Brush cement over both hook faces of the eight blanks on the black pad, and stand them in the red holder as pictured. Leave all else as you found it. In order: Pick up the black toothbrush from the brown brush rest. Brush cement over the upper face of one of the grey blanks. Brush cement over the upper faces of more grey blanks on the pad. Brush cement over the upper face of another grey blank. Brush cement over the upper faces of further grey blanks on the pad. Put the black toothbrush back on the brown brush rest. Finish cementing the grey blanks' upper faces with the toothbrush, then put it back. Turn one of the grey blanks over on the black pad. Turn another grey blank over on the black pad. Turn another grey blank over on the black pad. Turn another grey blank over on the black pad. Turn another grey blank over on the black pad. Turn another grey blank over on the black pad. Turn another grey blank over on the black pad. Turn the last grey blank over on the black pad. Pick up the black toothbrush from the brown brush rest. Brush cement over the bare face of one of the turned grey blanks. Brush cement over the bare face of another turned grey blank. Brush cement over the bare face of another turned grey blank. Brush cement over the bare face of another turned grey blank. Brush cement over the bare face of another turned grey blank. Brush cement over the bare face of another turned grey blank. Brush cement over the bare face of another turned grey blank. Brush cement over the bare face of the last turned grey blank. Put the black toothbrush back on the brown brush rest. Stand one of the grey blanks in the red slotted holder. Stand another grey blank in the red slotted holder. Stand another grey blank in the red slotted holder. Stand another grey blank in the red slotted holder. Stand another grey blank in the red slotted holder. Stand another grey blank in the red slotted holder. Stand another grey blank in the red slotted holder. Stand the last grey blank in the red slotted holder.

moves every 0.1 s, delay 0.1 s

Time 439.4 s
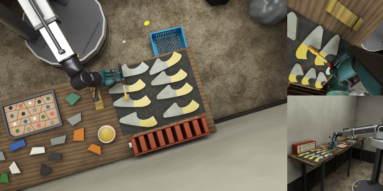C585 R469811297593533516466593510006t516537622i521559622m505556623r488554618l472555607e420764311

R478496455501502500500
R478496456501502500500t500516493r501500500
R478495455501503500500
R478495455
R480499458500502501500
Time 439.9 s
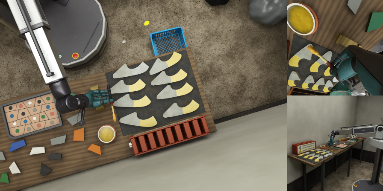C585 R456809272594532513466593513006t516537622i521559622m505556623r488554618l472555607e410762289

R483507463500502501500
R489514474
R496518485500501500500
R500515494
R501507498
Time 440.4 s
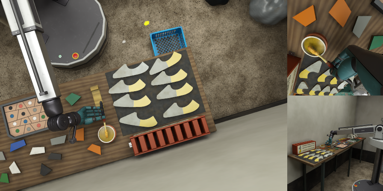C585 R448813255594532512466593515006t516537622i521559622m505556623r488554618l472555607e404766273

hold
hold
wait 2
R501500501
hold
hold
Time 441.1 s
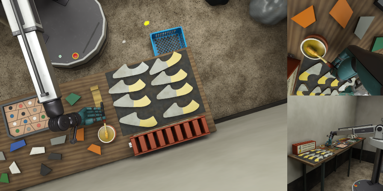C585 R448815255594533511466593514006t515537622i521559622m505557623r488555618l472555607e404768273

hold
R502489502
R503480507
R507481522500499501500
R512488537
R517495546499498500500
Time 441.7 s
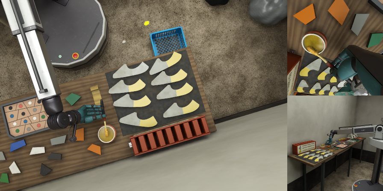C585 R450809259594533511465593514006t515537622i521559622m505557623r488555618l472555607e405762277

R518501549
R518503549499498500500
R518503548
R518503549500498500500
R518503549499497500500
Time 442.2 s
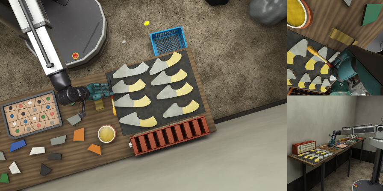C585 R460809288593534513465593512006t515537622i521559622m505557623r488555618l472555607e413761307

R518503549
R518504549499498499500
R518504548500498499500
R518504548500498500500m500494497
R517507547500498500500
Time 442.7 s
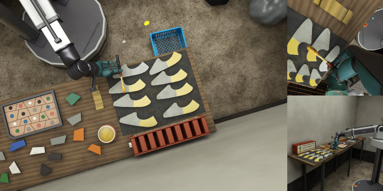C585 R470811315593533516465593509006t515537622i521559622m505557623r488555618l472555607e420762331

R516510544500498500500
R513511533
R509510522
R505506511
hold
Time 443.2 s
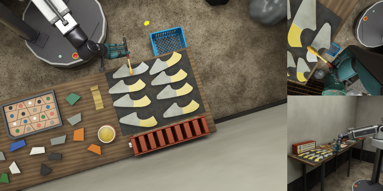C585 R476815333593533518465593508006t515537622i521559622m504556623r488555618l472555607e423766344

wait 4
R500500499
hold
hold
hold
R500511500498500501500
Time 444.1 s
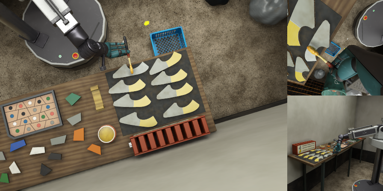C585 R476816334593533518465593508006t515537622i521559622m504556623r488555618l472555607e424766345

R503520500497500502500
R520515500
R538505502
R546502511
R543501521
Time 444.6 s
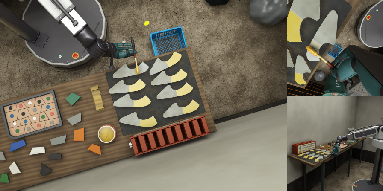C585 R487821335592535517464593505006t515537622i521558622m504557623r488556619l472555607e431770345

R515500526
R484498522
R467497498
R463498473
R463500466
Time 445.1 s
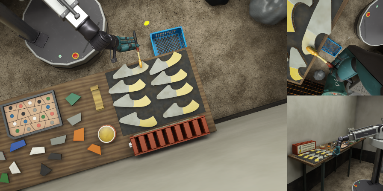C585 R485821341592535517464593505006t515537622i521558622m504557623r488556618l472555607e433770352

R470501473
R503502489
R537502504
R551502516
R544502523500501500500
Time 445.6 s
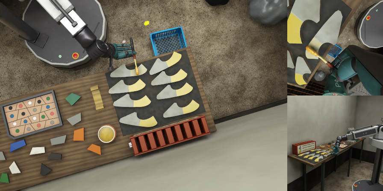C585 R486821334592535517464593505006t515537622i521558622m504557623r488556618l472555607e431770344

R515500526
R484498522
R467497498
R464498473
R465500467
